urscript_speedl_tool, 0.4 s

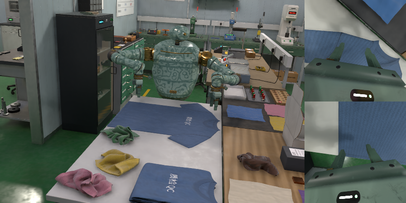R -71 705 2116, 1 100 0, 19 0 -98, 64. L 469 726 1975, 0 100 1, 19 1 -98, 64. Base. Camera 1599, 2 34 94, 100 -5 0

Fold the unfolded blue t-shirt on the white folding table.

speedl(in_tool([-0.105, 0.020, 0.059, -0.01, -0.01, 0.56]), a=5) # right
rq_move(125) # right
speedl(in_tool([-0.011, 0.011, 0.031, 0.00, -0.01, 0.58]), a=5) # left
rq_move(125) # left
set_base([0.000, 0.000, 0.000])
